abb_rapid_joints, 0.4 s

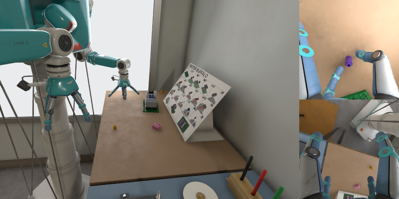R joints 46 53 -71 134 59 -89 -3, 272 -200 203, 0 1 -100, 0 100 1, 126, tips 0 -73 123, 72 0 123, 0 72 123, -72 0 123. L joints -22 19 -4 111 17 -87 -53, 212 369 19, 1 1 -100, -55 83 0, 39, tips 0 26 123, 96 0 108, 0 -26 123, -97 0 108. Torso joints 616. Base. Camera 624 -567 478, -22 88 -42, 96 27 6
T_ROB_R: MoveAbsJ [45.8,53.4,-70.9,134.3,58.6,-88.7,-2.5], vmax, fine, tool0;
T_ROB_R: g_MoveTo 126.1;
T_ROB_R: Set_thumb [0.0,-72.6,123.2];
T_ROB_R: Set_index [72.4,0.0,123.3];
T_ROB_R: Set_middle [0.0,72.4,123.3];
T_ROB_R: Set_ring [-72.4,0.0,123.3];
T_ROB_L: MoveAbsJ [-22.0,18.6,-3.6,111.2,16.7,-87.5,-52.9], vmax, fine, tool0;
T_ROB_L: g_MoveTo 39.2;
T_ROB_L: Set_thumb [0.0,26.4,122.9];
T_ROB_L: Set_index [96.4,0.0,108.4];
T_ROB_L: Set_middle [0.0,-26.2,123.4];
T_ROB_L: Set_ring [-96.8,0.0,107.8];
Set_torso [616.0];
Set_base [0.0,0.0,0.0];

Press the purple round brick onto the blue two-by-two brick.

T_ROB_L: MoveAbsJ [-21.9,18.5,-3.7,110.9,16.7,-87.3,-52.9], vmax, fine, tool0;
T_ROB_L: g_MoveTo 29.4;
T_ROB_L: Set_thumb [0.0,22.4,122.9];
T_ROB_L: Set_index [96.4,0.0,108.5];
T_ROB_L: Set_middle [0.0,-20.2,123.4];
T_ROB_L: Set_ring [-96.6,0.0,107.7];
